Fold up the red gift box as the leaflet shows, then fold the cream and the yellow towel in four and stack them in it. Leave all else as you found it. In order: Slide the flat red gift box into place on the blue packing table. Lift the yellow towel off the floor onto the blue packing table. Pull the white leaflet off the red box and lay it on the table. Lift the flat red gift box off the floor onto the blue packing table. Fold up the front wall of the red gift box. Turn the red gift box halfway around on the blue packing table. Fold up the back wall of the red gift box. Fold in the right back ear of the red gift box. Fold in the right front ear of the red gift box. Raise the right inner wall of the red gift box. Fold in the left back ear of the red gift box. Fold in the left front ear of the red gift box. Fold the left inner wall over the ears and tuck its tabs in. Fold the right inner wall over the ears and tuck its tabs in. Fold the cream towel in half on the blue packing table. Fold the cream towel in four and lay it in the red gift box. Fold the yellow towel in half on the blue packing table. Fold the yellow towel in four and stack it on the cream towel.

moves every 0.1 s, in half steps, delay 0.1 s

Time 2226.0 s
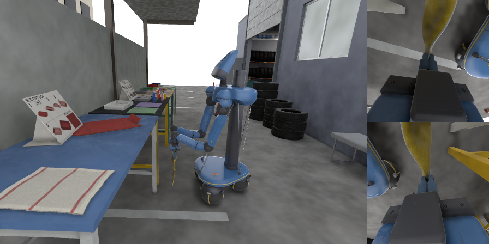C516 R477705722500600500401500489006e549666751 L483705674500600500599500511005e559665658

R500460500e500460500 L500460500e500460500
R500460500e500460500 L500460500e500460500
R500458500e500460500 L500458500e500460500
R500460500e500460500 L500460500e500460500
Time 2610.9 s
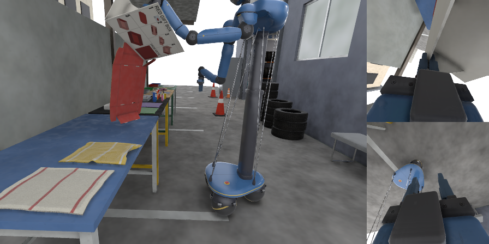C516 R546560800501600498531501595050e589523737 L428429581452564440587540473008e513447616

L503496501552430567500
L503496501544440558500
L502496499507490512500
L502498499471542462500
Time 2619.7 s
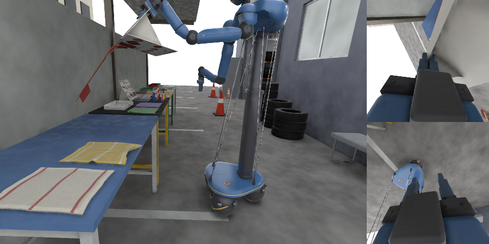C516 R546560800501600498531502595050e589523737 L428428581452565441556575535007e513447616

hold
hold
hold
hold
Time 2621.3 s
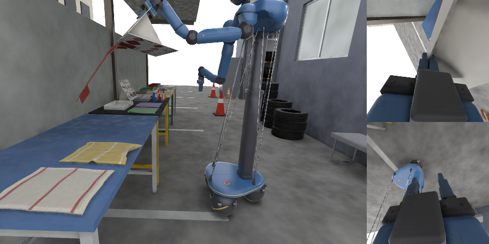C516 R546560800501600498531502595050e589523737 L428428581452564441556575535007e513447616

hold
hold
hold
hold
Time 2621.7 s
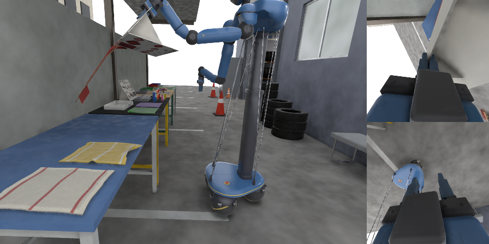C516 R546560800501600498531502595050e589523737 L428428581452565441556575535007e513447616

hold
hold
R468486501502492506500 L499498506496508498500
R436474503505484511500 L494502513492514495500
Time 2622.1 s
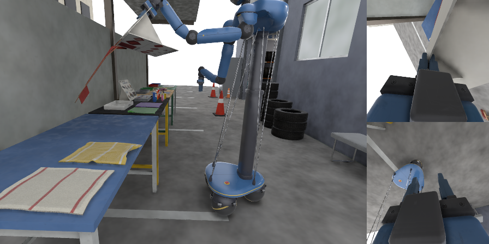C516 R545559800500600498531502595050e588523738 L428428581451565441557575535007e513447616

R423470502506482513500 L493504519494516494500
R421470498504482514500 L493504519494516494500
R423468494504480514500 L494502516493518493500
R424464492504480514500 L495502515493518493500
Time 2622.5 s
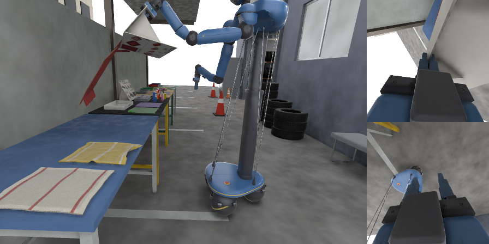C516 R530554800492600501519500598050e583521741 L426430585448565444564573525007e513448617

R423462487505482516500 L496502517494516494500
R425462483502482515500 L496502517494516494500
R428462479502480515500 L496504517493516493500
R426462476502480515500 L494504516493516493500
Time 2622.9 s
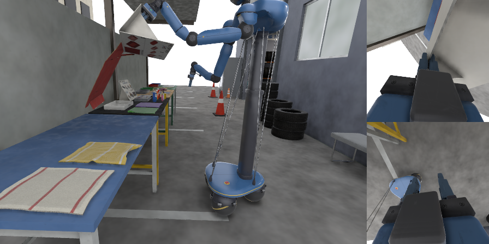C516 R513546797481598502504498600050e577519744 L424431588445565448571569512007e513449618

R426462473502482515500 L494504516493516493500
R426458469502482515500 L495504515493516493500
R428456465502482515500 L496504517494516494500
R430456461502480515500 L496504517494518494500
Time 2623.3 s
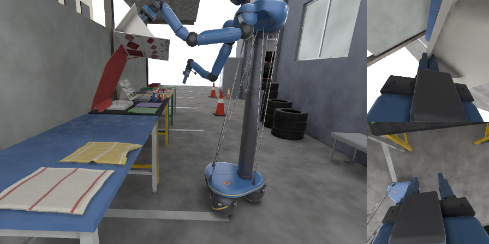C516 R494536790469595501488495599050e568516746 L422433592443566451577564498007e513450619

R433456457501480513500 L495504515493518493500
R433454455500480514500 L495502515493516493500
R435452454501480516500 L495502518493516493500
R437452450501480516500 L495504518493516493500
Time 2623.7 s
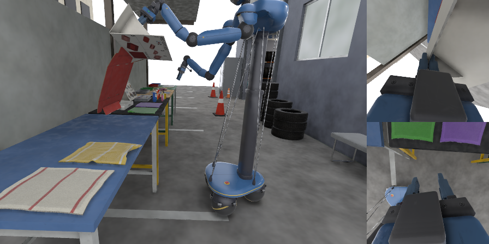C516 R479526781459591496474492596050e560513746 L421434595441568456579559484007e513450619

R441452445500482514500 L496504517493516493500
R442450442500482514500 L498502515496516493500
R444448438500480514500 L499500510498510497500
R447446434500480514500
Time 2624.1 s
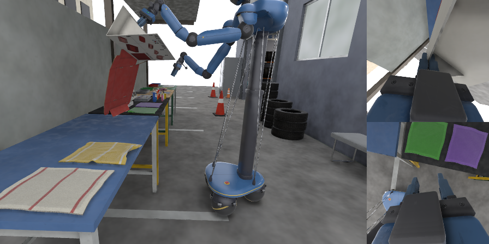C516 R465516768450586490461488591050e553509745 L420436599440569460580553472007e513450620

R451446434500480514500
R454446432498480515500
R457446428498480515500
R458446427497480514500
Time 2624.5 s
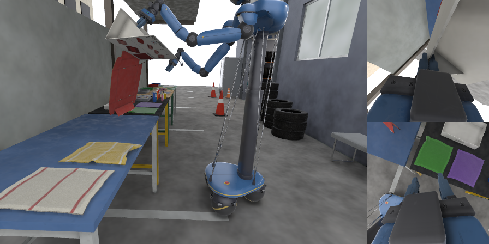C516 R454504753443580481449484584050e545505742 L419436599440569460580553472007e513450620

R463444426497480514500 L503496501500500500500
R466442424497480514500
R470442419497480514500
R474442417497480514500
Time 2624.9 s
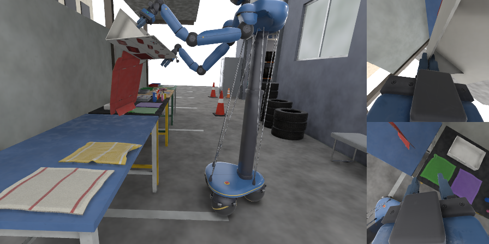C516 R445492736439574471438480576050e538500738 L419436599440569460580553472007e513450620

R478440417497480514500
R481440417497480514500
R485440417497480514500
R489440415495480515500
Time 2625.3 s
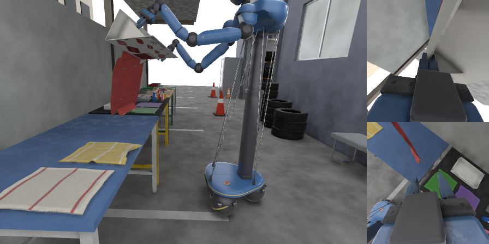C516 R440479718437567460430474566050e532495732 L420436599440569460580553472007e513450620

R493440414494480513500
R498438414494480513500
R502438413494480513500
R506438413494480513500
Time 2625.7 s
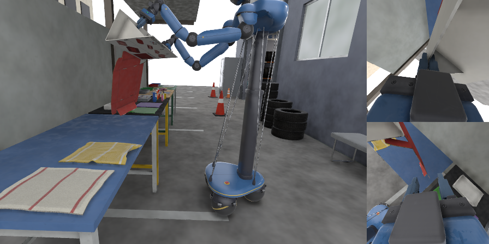C516 R438466698438559448423469556050e527490725 L419436599440569460580553472007e513450620

R511436413494480513500
R514436413494480513500
R518436413494480513500
R521438413494480513500
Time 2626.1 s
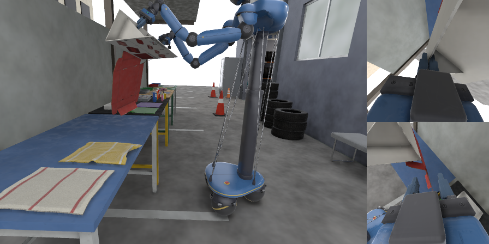C516 R440452679442551437419463545050e523484718 L420436599440569460580553472007e513450620

R525436416493480511500
R526440422493482511500
R519464452497488507500
hold
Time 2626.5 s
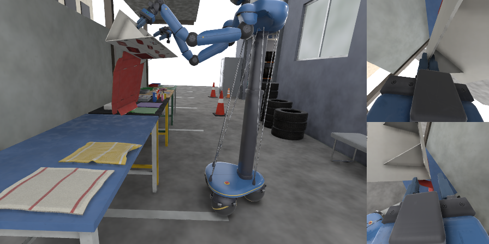C516 R444439661447543427417458536050e521479711 L420436599440569460580553472007e513450620

hold
hold
hold
hold
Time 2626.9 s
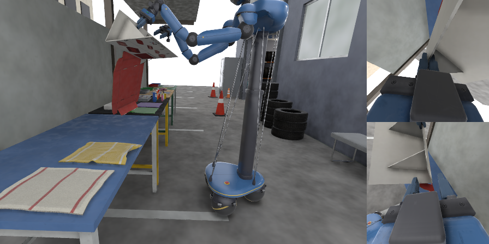C516 R445439661448543426416458535050e521479711 L419436599440569460580553472007e513450620

hold
R504498500
hold
hold
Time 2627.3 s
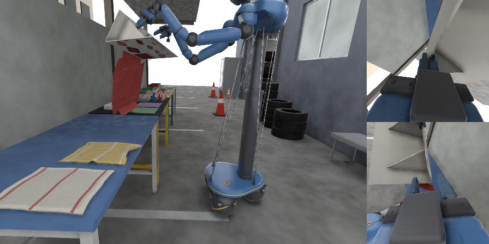C516 R445439661448543426416458535050e521479711 L420436599440569460580553472007e513450620

hold
hold
hold
hold
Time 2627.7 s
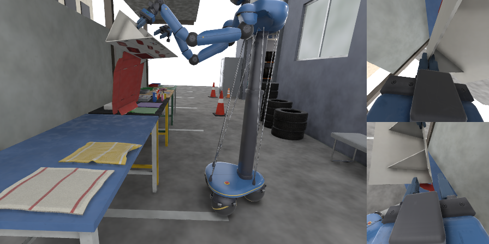C516 R445439661448543426416458535050e521479711 L419436599440569460580553472007e513450620

hold
hold
hold
hold
hold
